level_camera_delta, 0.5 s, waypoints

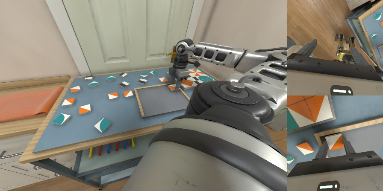R 178 323 455, 0 100 0, 24 0 -97, 47. L -422 -50 -147, 0 100 0, 59 0 81, 110. Base. Head -54 41. Camera 368, 0 66 76, 100 0 0

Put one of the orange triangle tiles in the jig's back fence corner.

R504504503501500500510 L500500500 B500500500
